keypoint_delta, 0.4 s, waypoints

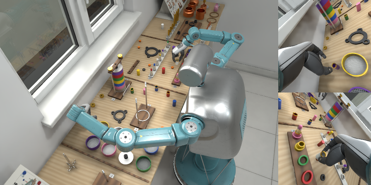R 207 1086 1200, -1 100 0, -98 -1 -19, 9, tips 15 30 124, 15 61 125, 7 45 62. L -350 1085 738, 0 100 0, 9 0 -100, 25, tips 15 -19 124, 15 -74 125, 6 -44 74. Base. Camera 1177, -4 76 64, 100 5 0

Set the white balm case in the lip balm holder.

R570507564495499498512500504t501516495i502486495m500500500 L500500500500500504500500495t500500500i500501500m501500500 B500500500
